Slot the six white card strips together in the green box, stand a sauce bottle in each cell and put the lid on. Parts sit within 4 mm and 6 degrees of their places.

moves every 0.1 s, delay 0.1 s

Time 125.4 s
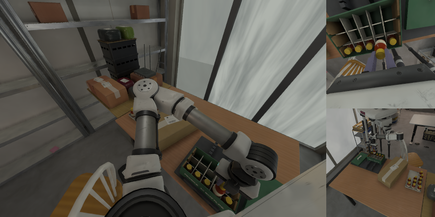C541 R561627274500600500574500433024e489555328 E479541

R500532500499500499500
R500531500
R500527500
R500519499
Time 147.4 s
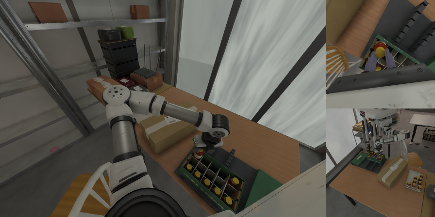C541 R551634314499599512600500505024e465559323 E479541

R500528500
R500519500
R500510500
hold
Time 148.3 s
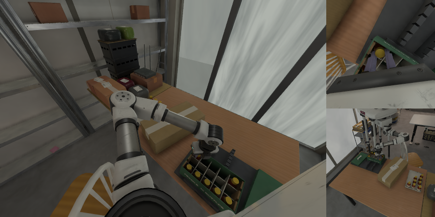C541 R551646315499599512600500505027e466565325 E479541

hold
hold
hold
R500499498
R500497496
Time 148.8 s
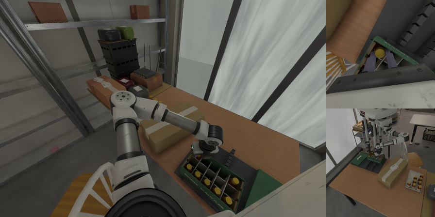C541 R551646314499599512600500505028e466565325 E479541

R500486495
R498474498500500500508
R488468512500499500500
R477470528
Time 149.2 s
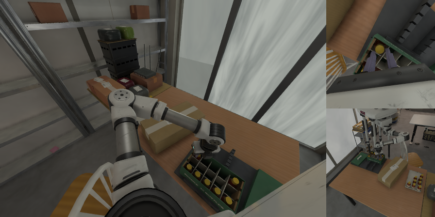C541 R551640313500599512600500505028e465562324 E479541

R469478540500499500500
R466486545501499500500
R464492546501498500500e467503480
R464494547e472505482
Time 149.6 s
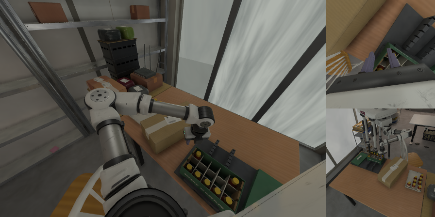C541 R540631328500599513600500506036e451557316 E479541

R464496548501499501500e478505485
R463497548501499501500
R463498547501498500500
R464499547
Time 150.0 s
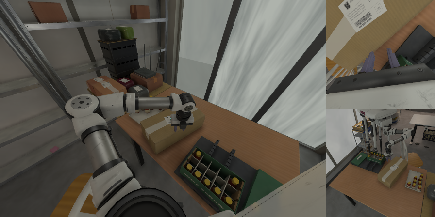C541 R525629347499599513600500508036e441559309 E479541

R464500547501499500500
R464500547501499501500
R464500547501498501500
R464500548
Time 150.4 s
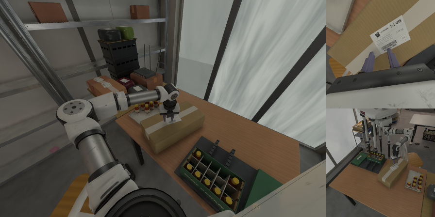C541 R509628367499599514599500510036e437562306 E479541

R464501548501499500500
R464502547501499500500
R464503547501498500500
R464503548
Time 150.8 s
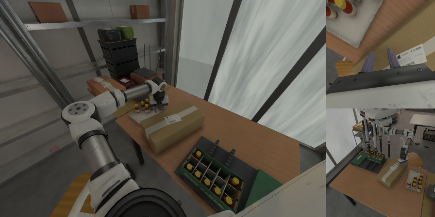C541 R494629386499599514599500512036e438565308 E479541

R465505548502499500500
R465507547502499501500
R466510547502498501500
R468514544
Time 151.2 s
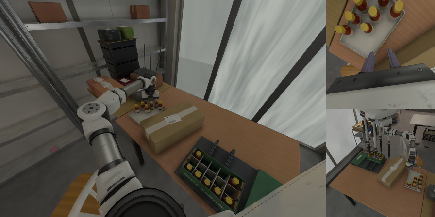C541 R479631406498599516599500514036e445569314 E479541

R476518533501499500500
R486519520
R495512509
hold
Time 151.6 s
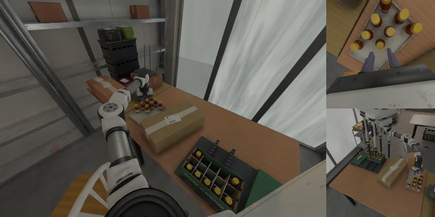C541 R468637419498599516599499516036e455575321 E479541

hold
hold
R500500501
hold
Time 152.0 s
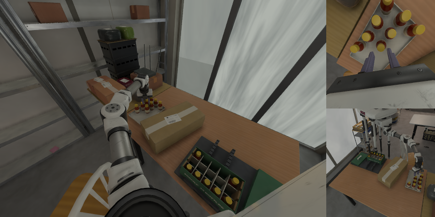C541 R468638420498599517599500515036e456576321 E479541

hold
hold
R500509502
R500519504
R501524504
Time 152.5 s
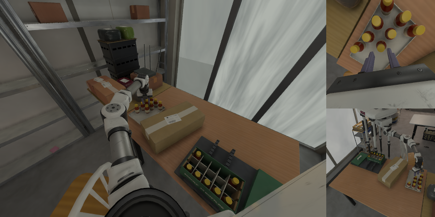C541 R468639421498599517599500516036e456577322 E479541

R500522504500500500485
R500514503
hold
R500501500
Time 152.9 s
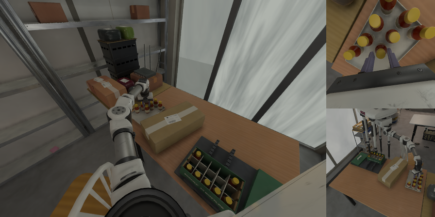C541 R468648422498599517599500516036e459582323 E479541

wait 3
R500500500500500500496
hold
hold
R500478500
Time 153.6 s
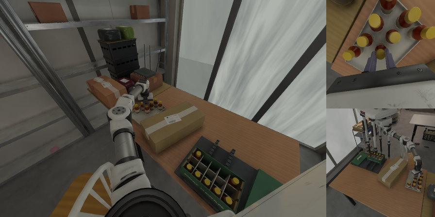C541 R468648422498599517599500516024e459582323 E479541

R501456499500499500500
R503442495500498500500
R507444488500496500500
R513450478500495500500
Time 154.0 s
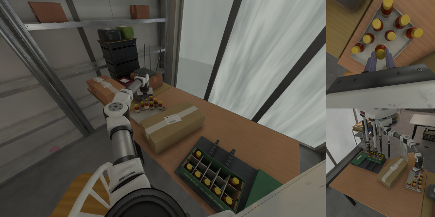C541 R469634421497599517599500517024e458574322 E479541

R520457468500495500500
R526467460499495500500
R529477455499495500500
R531486452499494500500
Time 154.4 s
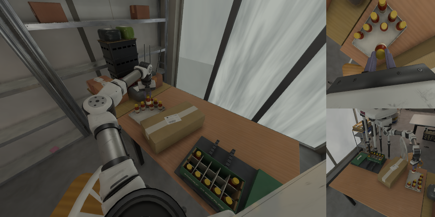C541 R476616410496598517597500524024e448562315 E479541

R532490450499494499500e480489481
R533494450499495499500e485489484
R534498450499495499500e488490486
R534500450499495500500
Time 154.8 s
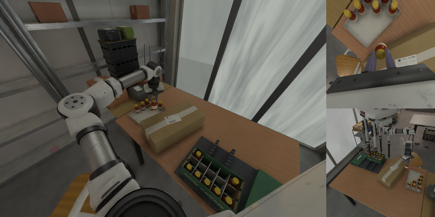C541 R489611390495598516595500531024e440556307 E479541

R533501449500495500500
R533501449500495499500
R533500450499495499500
R534500450499495499500e503493499
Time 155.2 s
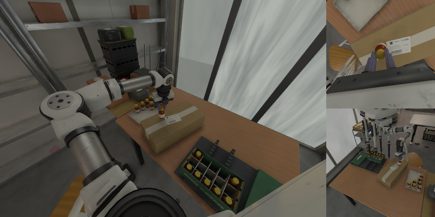C541 R502611369493598516592500538024e437551302 E479541

R534501450499495500500e502506505
R533502450499494500500e505508509
R533502451499494499500
R534503450500495499500
